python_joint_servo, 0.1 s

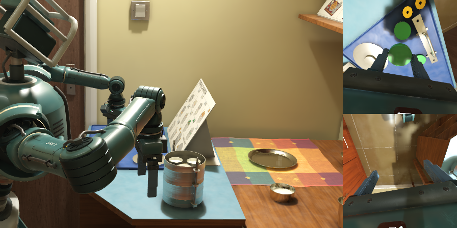R joints 121 68 -101 128 -70 97 -120, 332 -259 275, 1 1 -100, 0 100 1, 110. L joints 94 88 -104 100 88 -81 47, 374 495 112, 0 1 -100, -57 82 1, 54. Torso joints 377. Base. Camera 91 -1306 797, 26 92 -31, 97 -26 5
right.servo_j([2.118, 1.184, -1.765, 2.232, -1.218, 1.685, -2.092])
right.gripper.move(0.110)
left.servo_j([1.645, 1.536, -1.810, 1.753, 1.537, -1.409, 0.824])
left.gripper.move(0.054)
torso.move(0.377)
base.move(0.000, 0.000, 0.000)

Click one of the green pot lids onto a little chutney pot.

left.servo_j([1.656, 1.450, -1.765, 1.814, 1.555, -1.465, 1.030])
left.gripper.move(0.045)
